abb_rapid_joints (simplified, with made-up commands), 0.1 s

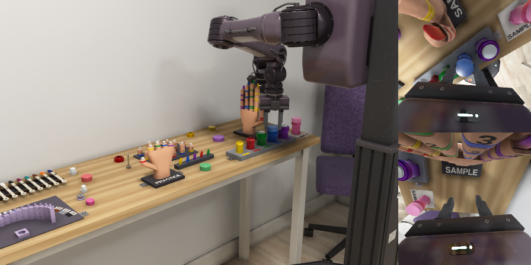R joints 92 30 -115 84 -66 4 44, 525 -168 856, 0 1 -100, 98 18 1, 53. L joints 84 2 -110 94 -71 -7 140, 366 -50 837, 0 0 -100, -66 -75 0, 43. Torso joints 755. Base. Camera -687 1259 1364, 71 -63 -31, -66 -75 -1
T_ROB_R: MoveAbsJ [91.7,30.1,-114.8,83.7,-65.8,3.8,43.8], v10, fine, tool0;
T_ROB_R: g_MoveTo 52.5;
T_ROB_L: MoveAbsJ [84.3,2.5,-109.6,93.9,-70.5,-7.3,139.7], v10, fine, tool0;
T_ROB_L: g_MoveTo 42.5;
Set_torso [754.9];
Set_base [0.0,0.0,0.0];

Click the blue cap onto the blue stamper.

T_ROB_R: MoveAbsJ [91.7,30.2,-114.8,83.7,-65.8,3.7,43.8], v10, fine, tool0;
T_ROB_L: MoveAbsJ [84.3,2.4,-109.6,93.8,-70.6,-7.1,139.7], v10, fine, tool0;
T_ROB_L: g_MoveTo 53.5;
Set_base [0.2,0.2,0.0];
